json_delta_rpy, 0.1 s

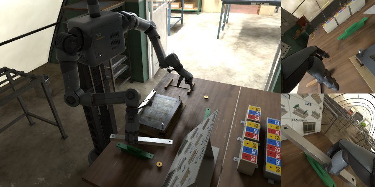R 478 -226 114, 0 0 -100, 52 -86 0, 22, tips 17 27 124, 25 65 125, 6 65 124, -14 64 121. L 440 365 94, 0 0 -100, -96 -29 0, 63, tips 17 9 123, 28 -97 126, 6 -44 75, -13 -41 66. Base. Camera 991 -745 893, -54 62 -57, 78 63 -6

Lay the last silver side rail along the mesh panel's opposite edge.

{"right": {"position": {"x": 1.2, "y": 17.1, "z": 4.0}, "rotation": {"roll": -0.1, "pitch": 0.0, "yaw": 4.1}, "grip": 0.08}}
